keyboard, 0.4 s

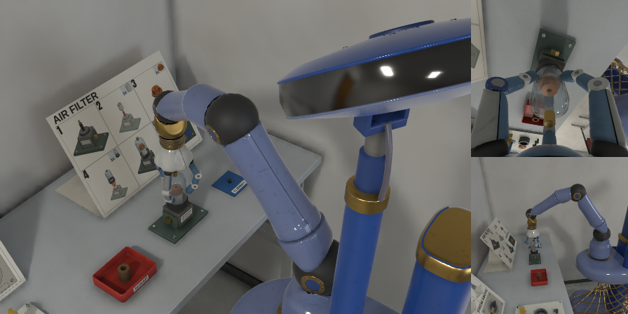R -149 1028 1143, 0 100 -1, 69 -1 -73, 45, tips 0 -31 146, 27 15 146, -26 14 146. Base. Camera 1138, 0 63 78, 100 0 0

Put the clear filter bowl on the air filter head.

> q26 j1 z6 thumb 0 -8 1 index 8 5 2 middle -8 6 2
